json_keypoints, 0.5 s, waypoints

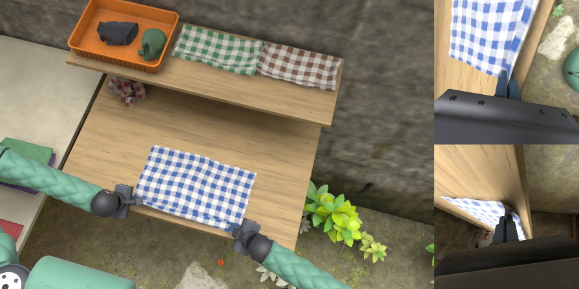R 529 -225 34, 44 56 -70, -88 15 -44, 3. L 528 137 32, 47 -20 -86, -88 -5 -46, 3. Base. Camera -19 -317 1705, 45 12 -89, 28 -96 1
{"right": {"points": [475.4, -292.5, 117.3, 538.9, -226.5, 39.0, 518.5, -223.0, 28.7]}, "left": {"points": [471.9, 161.1, 135.9, 517.8, 136.6, 27.2, 537.8, 137.8, 37.7]}, "base": [0.0, 0.0, 0.000]}

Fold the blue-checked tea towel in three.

{"right": {"points": [468.5, -292.7, 111.3, 532.9, -227.4, 33.0, 510.6, -223.7, 21.7]}, "left": {"points": [463.0, 162.0, 129.0, 508.5, 136.9, 20.3, 528.6, 138.1, 30.8]}}
